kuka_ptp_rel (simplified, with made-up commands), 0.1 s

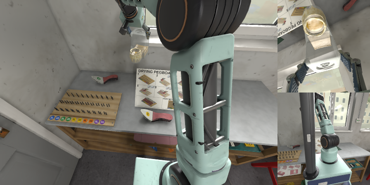R joints -25 26 4 72 -34 54 54, 683 210 485, 63 -14 -76, 22 98 0, 93. Torso joints 407. Base. Head 6 49. Camera -2 143 761, 66 7 -75, 10 -99 0

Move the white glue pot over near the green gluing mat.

PTP_REL {A1 -0.06, A2 0.05, A3 -0.01, A4 -0.06, A5 -0.04, A6 0.05, A7 0.05}
GRIP(84.0)
SET_base({forward 0.0, left -15.5, turn_left 0.00})
